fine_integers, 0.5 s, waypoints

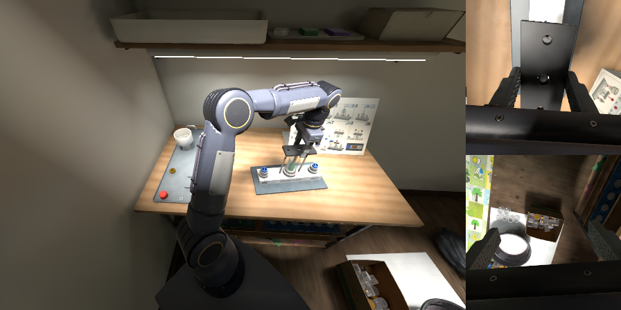R 326 -345 242, 0 0 -100, 47 88 0, 110. L 535 157 206, 0 0 -100, 66 75 0, 54. Base. Head 43 47. Camera 31 54 647, 50 46 -73, 68 -73 0
32605,-34476,24170,-7644,-30436,41,11000,53498,15743,20565,-11099,-29387,22,5365,0,0,0,7496,8241

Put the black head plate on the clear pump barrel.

32606,-34474,24171,-7646,-30440,46,11000,53505,15767,19245,-11093,-29386,17,4765,0,-1,0,7486,8240
